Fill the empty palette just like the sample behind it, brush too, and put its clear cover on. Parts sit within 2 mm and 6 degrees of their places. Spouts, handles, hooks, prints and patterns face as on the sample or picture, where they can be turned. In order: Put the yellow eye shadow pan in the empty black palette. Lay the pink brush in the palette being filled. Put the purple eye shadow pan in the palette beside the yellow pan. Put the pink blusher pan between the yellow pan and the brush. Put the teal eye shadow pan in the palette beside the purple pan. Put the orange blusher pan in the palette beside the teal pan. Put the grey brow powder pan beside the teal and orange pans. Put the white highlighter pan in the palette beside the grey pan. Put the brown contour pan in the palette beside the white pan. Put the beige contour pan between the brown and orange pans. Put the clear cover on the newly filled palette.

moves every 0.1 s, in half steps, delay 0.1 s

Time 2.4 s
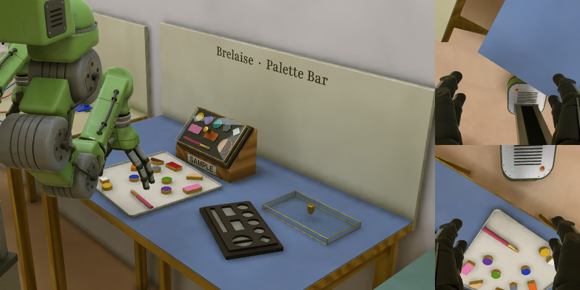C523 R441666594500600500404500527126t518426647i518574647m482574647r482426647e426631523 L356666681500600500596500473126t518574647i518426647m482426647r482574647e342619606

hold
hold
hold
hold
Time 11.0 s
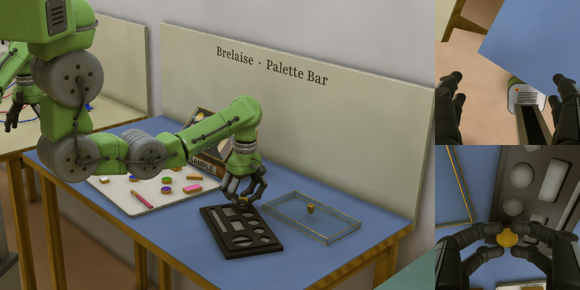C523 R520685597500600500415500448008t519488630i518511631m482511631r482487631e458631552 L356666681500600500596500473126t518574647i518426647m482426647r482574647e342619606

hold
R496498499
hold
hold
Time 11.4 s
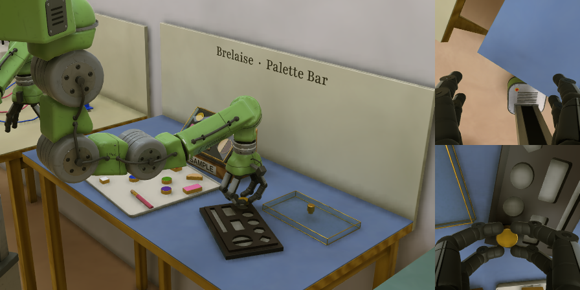C523 R520685597500600500415500448008t519488630i518512631m482511631r482487631e458631551 L356666681500600500596500473126t518574647i518426647m482426647r482574647e342619606

R498498500
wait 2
R498502498
R498506498
R498508498
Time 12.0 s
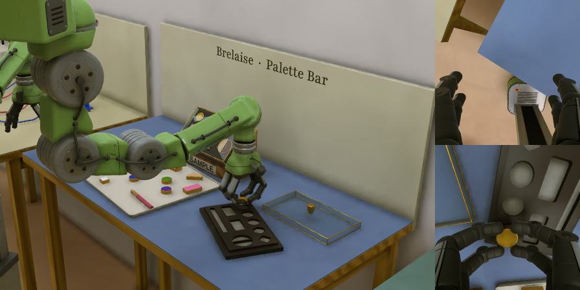C523 R520685597500600500415500448008t519488630i518512631m482511631r482487631e458631552 L356666681500600500596500473126t518574647i518426647m482426647r482574647e342619606

R498508498
R498510500
R498510500
R498506498
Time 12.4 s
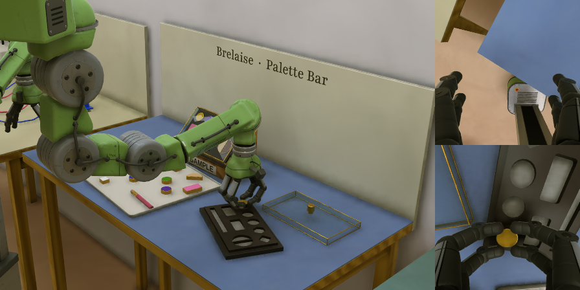C523 R520687597500600500415500448008t519488629i518512631m482511631r482487631e458632551 L356666681500600500596500473126t518574647i518426647m482426647r482574647e342619606

hold
hold
hold
Rt500501500i500497498m500497498r500504497
R498496498t500498500i500501499m500501498r500500498
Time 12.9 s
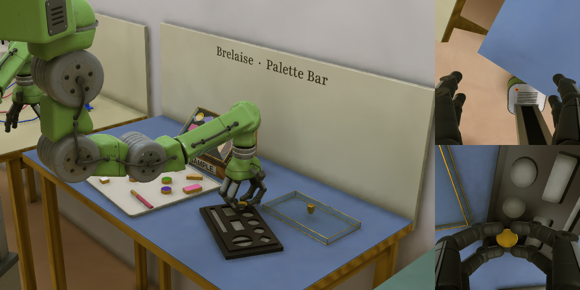C523 R520688598500600500415500448007t519488629i518511630m482511631r482487631e458632551 L356666681500600500596500473126t518574647i518426647m482426647r482574647e342619606

Rt500495501i500506500m500506499r500496499
R498494498t500494501i500507500m500507500r500494500
R494480499t500495501
R483466506
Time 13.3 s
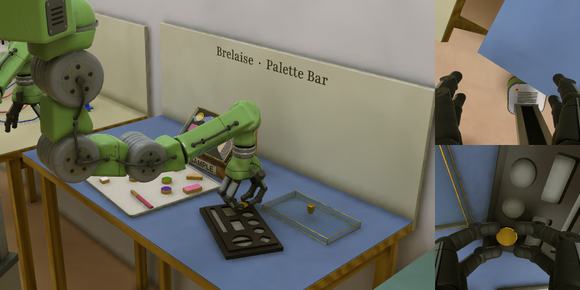C523 R519687597500600500415500448017t519483630i518516630m482516630r482483630e458632551 L356666681500600500596500473126t518574647i518426647m482426647r482574647e342619606

R455466518
R425474530500498500500
R404484540
R395492543500498500500
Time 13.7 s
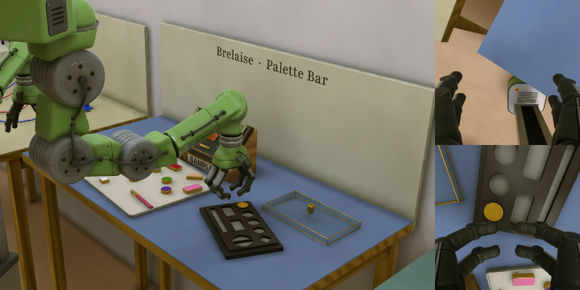C523 R509681602501600500415500447021t519481631i518518630m482518630r482481631e453631551 L356666681500600500596500473126t518574647i518426647m482426647r482574647e342619606

R393496544500498502500
R393498544500498502500
R393500542
R394500540502498502500
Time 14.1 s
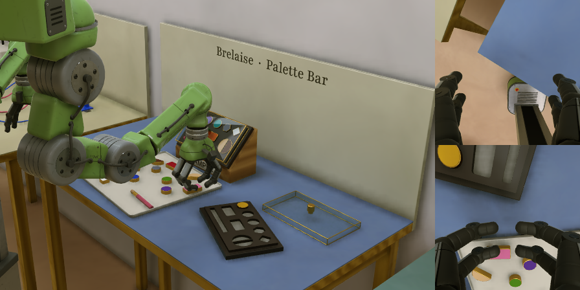C523 R486681612501600500416500446021t519481631i518518630m482518630r482481631e443633550 L356666681500600500596500473126t518574647i518426647m482426647r482574647e342619606

R392500536
R391500528500498502500
R396500506
R405500485500498500500
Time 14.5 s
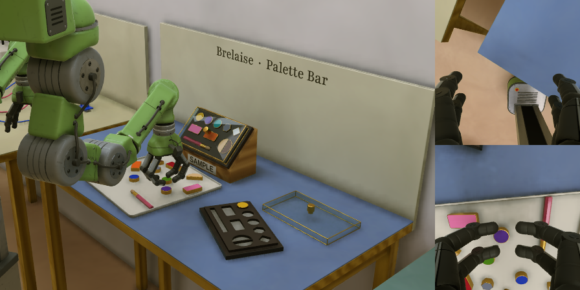C523 R464681619501600500417500445021t519481631i518518630m482518630r482481631e436635549 L356666681500600500596500473126t518574647i518426647m482426647r482574647e342619606

R430506462502498502500
R458512450502498502500
R481520459
R493524479
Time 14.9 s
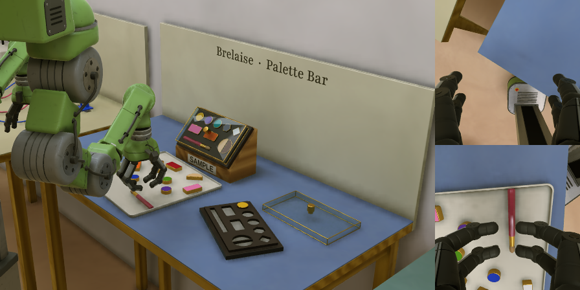C523 R451682612501600501417501444021t519481631i518518630m482518630r482481631e431638540 L356666681500600500596500473126t518574647i518426647m482426647r482574647e342619606

R499516494
R500506498
hold
hold
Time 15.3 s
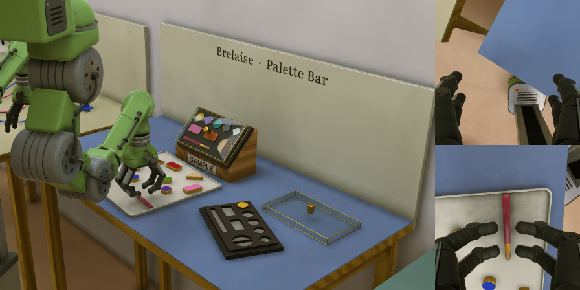C523 R450686610500600500417500444021t519481631i518518630m482518630r482481631e430639537 L356666681500600500596500473126t518574647i518426647m482426647r482574647e342619607

hold
hold
hold
R502500498
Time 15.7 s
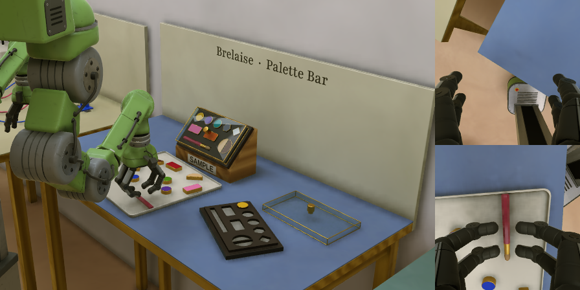C523 R450685610500600500417500444021t519481631i518518630m482518630r482481631e430639537 L356666681500600500596500473126t518574647i518426647m482426647r482574647e342619606

hold
hold
hold
R498510498t500501500i500499500m500499500r500501500
R498522498
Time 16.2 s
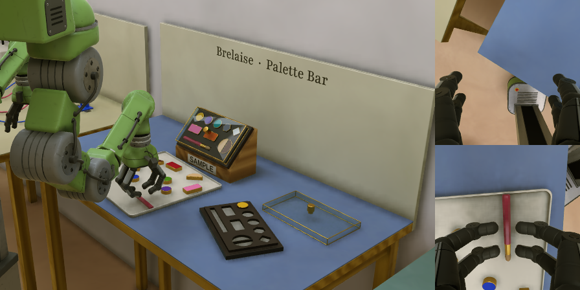C523 R451686610500600500417500444021t519481631i518518630m482518630r482481631e430639537 L356666681500600500596500473126t518574647i518426647m482426647r482574647e342619606

R500526498
R500520498t500501500r500501500
R500510498
hold
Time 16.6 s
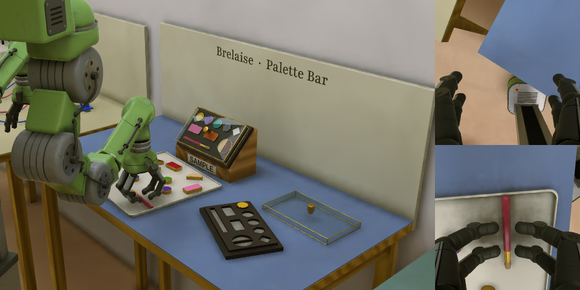C523 R451690610500600500417500444019t519482631i518517630m482517630r482482631e430642537 L356666681500600500596500473126t518574647i518426647m482426647r482574647e342619606

hold
hold
R498500498t500505500i500496500m500496500r500505500
R500502498
R500502498i500496500m500496500r500505500
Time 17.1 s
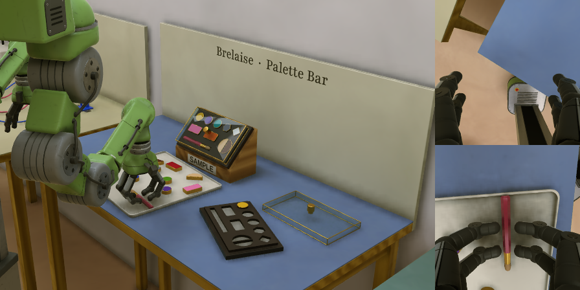C523 R450691610500600500417500444015t519485631i518516630m482516630r482485631e430642537 L356666681500600500596500473126t518574647i518426647m482426647r482574647e342619606

Rt500503500i500496500m500495500r500505500
Rt500503500i500496500r500505500
Rt500503500i500496500m500495500r500505500
Rt500504500i500495500m500500501r500500499
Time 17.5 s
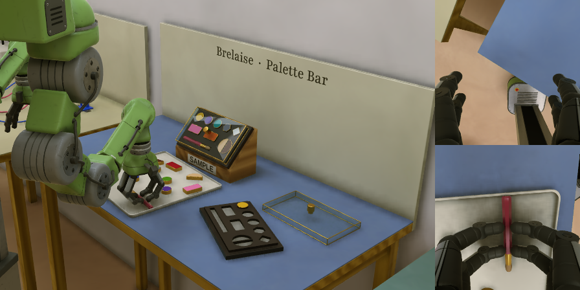C523 R451691610500600500417500444006t519489631i518512630m482512631r482489631e430642537 L356666681500600500596500473126t518574647i518426647m482426647r482574647e342619606

Rt500500499i500498499m500497499r500503498
Rt500502497i500495496m500494496r500506496
R500496498t500504496i500492494m500491494r500509495
R500480498i500492495
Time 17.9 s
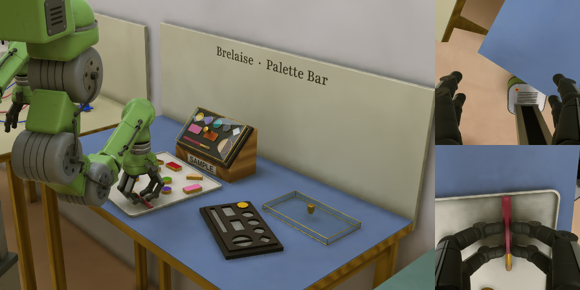C523 R451691610500600500417500444006t519489631i518511631m482511631r482489631e430642537 L356666681500600500596500473126t518574647i518426647m482426647r482574647e342619606

R500462498500502500500
R504462501500514500500
R509472505500526500500
R518478513500540500500
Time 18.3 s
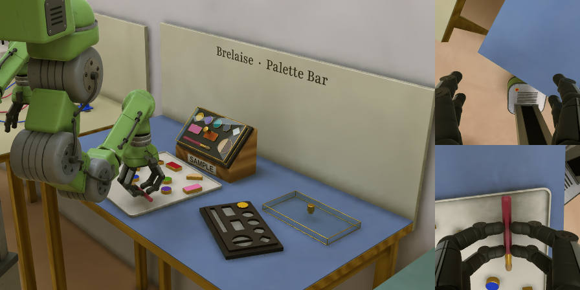C523 R451685610500600500414500450006t519489630i518511630m482511631r482489631e430640537 L356666681500600500596500473126t518574647i518426647m482426647r482574647e342619606

R528480520500552500500
R535486523500560500500
R539490525500564500500
R543494526500566500500
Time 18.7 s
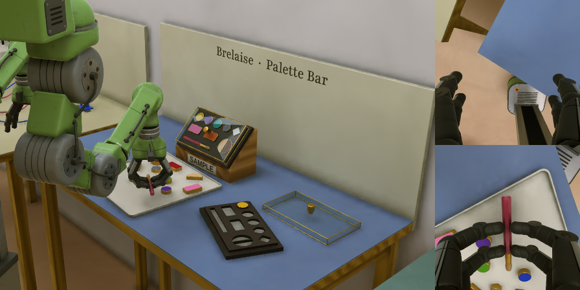C523 R457681615500600500401500486006t519489630i518511630m482511631r482489631e432639543 L356666681500600500596500473126t518574647i518426647m482426647r482574647e342619606

R543496524500566500500
R546498516500566498500
R547498508500566498500
R549498494500568498500
